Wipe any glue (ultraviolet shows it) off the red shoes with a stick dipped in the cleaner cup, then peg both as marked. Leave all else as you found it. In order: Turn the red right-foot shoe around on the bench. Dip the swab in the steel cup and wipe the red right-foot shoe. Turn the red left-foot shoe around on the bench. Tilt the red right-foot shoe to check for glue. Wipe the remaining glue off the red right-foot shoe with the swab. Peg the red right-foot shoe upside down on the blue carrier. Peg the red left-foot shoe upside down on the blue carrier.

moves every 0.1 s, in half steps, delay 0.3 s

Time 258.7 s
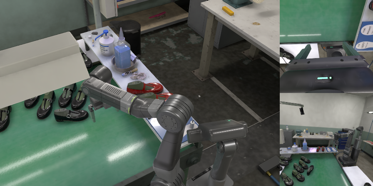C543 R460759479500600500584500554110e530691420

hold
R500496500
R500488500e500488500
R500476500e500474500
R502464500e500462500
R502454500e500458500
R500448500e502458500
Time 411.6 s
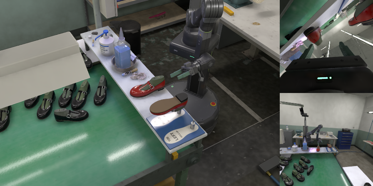C543 R546792586412516455536462415088e590693607

R473526508529502508500
R479520502517502504500
R489508502508502503500
hold
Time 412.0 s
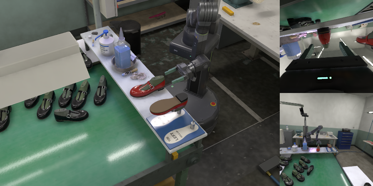C543 R539799590410521462538496407088e584697604

R502498501
hold
R499500502
R488500499
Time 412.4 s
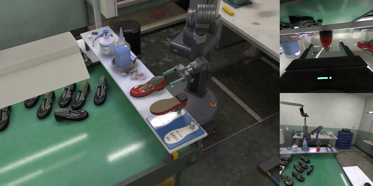C543 R538800590409521464537500407088e583698603

R476504496
R459508488
R447510482
R442512481
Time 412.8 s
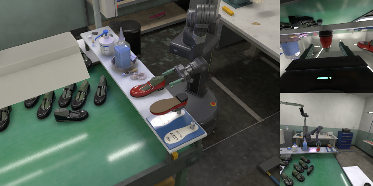C543 R535801589409521464537500407088e580699603

R447510482
R455508483
R465506488
R472506490
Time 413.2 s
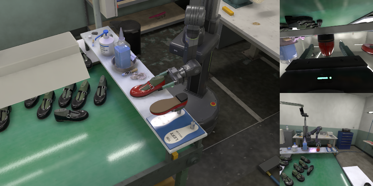C543 R523804584409521464537500407088e567701604

R477504494
R485502497
hold
hold
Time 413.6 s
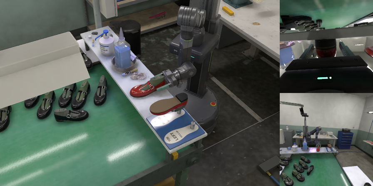C543 R517805582409521464537500407088e560703605

R502498501500500500460
R502498501500500500460
R500498503500500500460
R500498503500500500460
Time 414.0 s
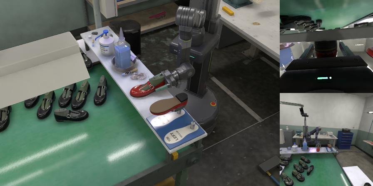C543 R516805582409521464537500407088e559703605

R500498503500500500460
R500498503500500500490
R499498502500500500490
R499498502500500500490
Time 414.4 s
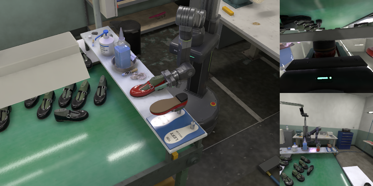C543 R516805582409521464537500407060e559703605

hold
hold
hold
hold
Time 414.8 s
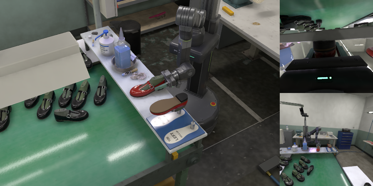C543 R516805582409521464537500407060e559703605

R500482503
R502462501497500500500
R504434498493500503500
R511412491488498504500
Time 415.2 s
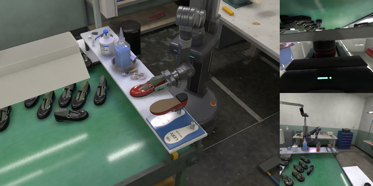C543 R516804582409521464537500407060e560702606

R525402478470496501500
R538402463452496496500
R548408446433496487500
R556414434419496480500
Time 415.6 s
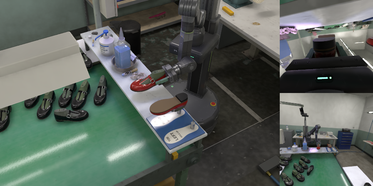C543 R519788579410517461538490408060e565688614

R561424428409496473500
R560434425405494468500
R558444421403492464500
R552452422406492461500
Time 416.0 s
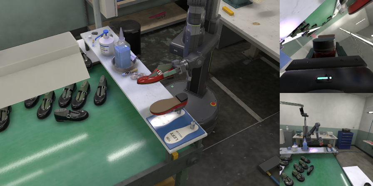C543 R530770565412506452534436431060e576680619

R549460420407492459500
R546464420407490459500
R545472419406490456500
R540480418406490456500
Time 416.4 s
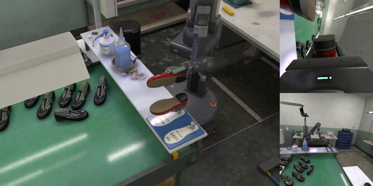C543 R542760547415496447510401492060e585681617

R537488416408488457500
R534496414408486457500
R529506413411488457500
R529516413414488459500
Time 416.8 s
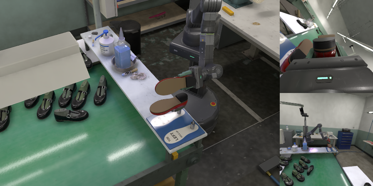C543 R551756529416487447477421557060e591689610

R522532420425488467500
R515544430438490474500
R509560445461492482500
R508568461479496492500
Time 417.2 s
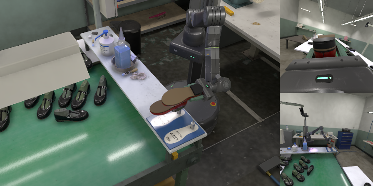C543 R557761510415480451455479587060e595705599

R502560480
R500542493500498500500
R498516499
R499500502
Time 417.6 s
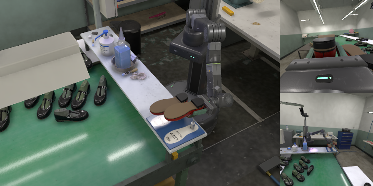C543 R559775500415478452451501587060e597723592

hold
hold
R498504503498502503500
R495512504499502504500
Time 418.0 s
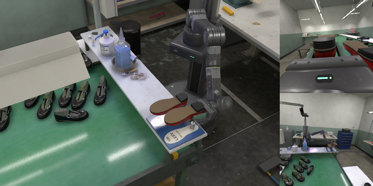C543 R559777499415480451450500587060e597725591

R495514504
R498510503
R500510503
R500512503
